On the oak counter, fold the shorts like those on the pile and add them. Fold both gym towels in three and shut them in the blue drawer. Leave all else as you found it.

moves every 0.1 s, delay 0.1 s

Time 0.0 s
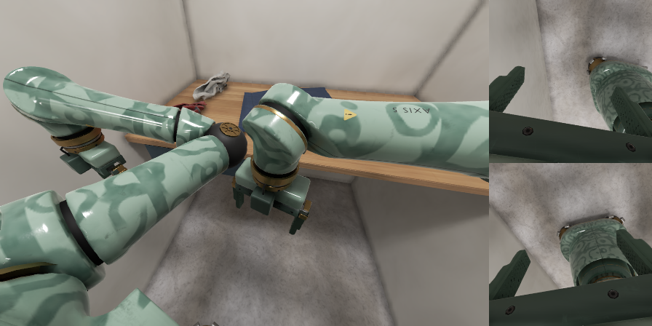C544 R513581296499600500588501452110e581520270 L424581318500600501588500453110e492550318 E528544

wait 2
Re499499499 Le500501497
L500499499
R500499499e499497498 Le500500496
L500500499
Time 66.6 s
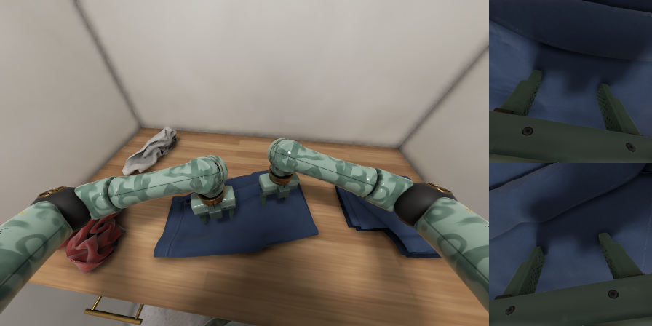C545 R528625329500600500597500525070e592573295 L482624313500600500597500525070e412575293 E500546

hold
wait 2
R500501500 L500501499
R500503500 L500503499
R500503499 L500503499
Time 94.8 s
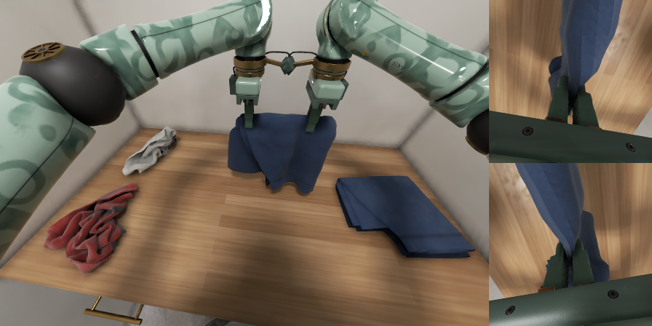C545 R547563348500600500506500600007e597530301 L506561351500600500494500400007e451519306 E500546

R507499516500485499500e493500503 L508499495500485500500
R507499516501485499500e493499503 L509499495500485500500
R506498515501486500500 L509499495500486500500
R505498514501487500500 L509499496500487500500
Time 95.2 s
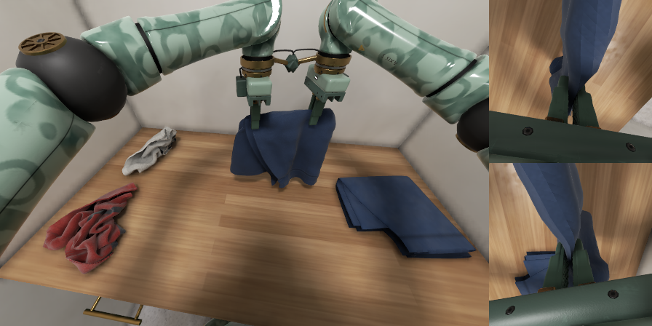C545 R550562355500600499484501599007e593530303 L510561349500600500516500401007e453517305 E500546

R504499514501488500500 L508499497500488500500
R504499513501488500500e492499503 L508499496500488500500
R503499512500488500500e491498502 L508499496500488500500
R503498511501489500500 L509499496500489500500
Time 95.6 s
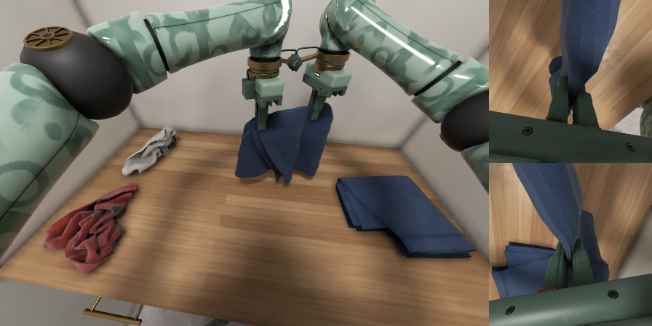C545 R552562361500600499467500594007e589530304 L513561348500600500533500406007e456516304 E500546

R503499510501490500500 L509499497499490500500
R503499510501491500500 L508499498499490500500
R502498510500491500500 L508499498500491501500
R502498509500491500500 L507499497500491501500e508504498
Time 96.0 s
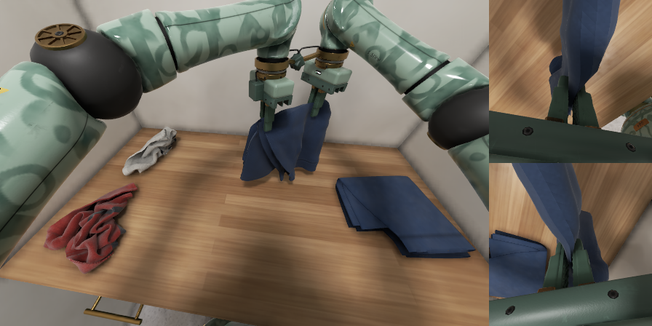C545 R553563366500600500454500589007e585531306 L517561347500600499547499412007e461516303 E500546

R501498508501491500500 L508499497500491500500
R501499506501493499500 L506500498500493500500
hold
hold
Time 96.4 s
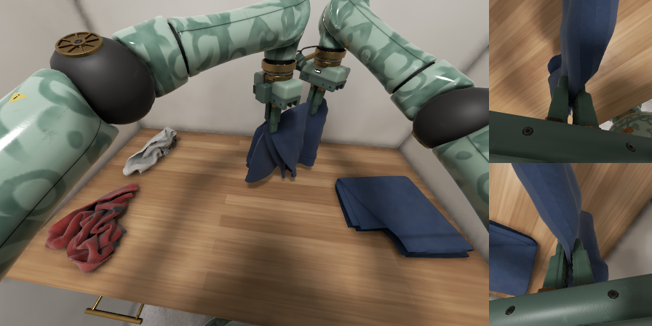C545 R554563369500600499444501583007e581532307 L520562347500600499556500417007e463517303 E500546

hold
hold
hold
hold
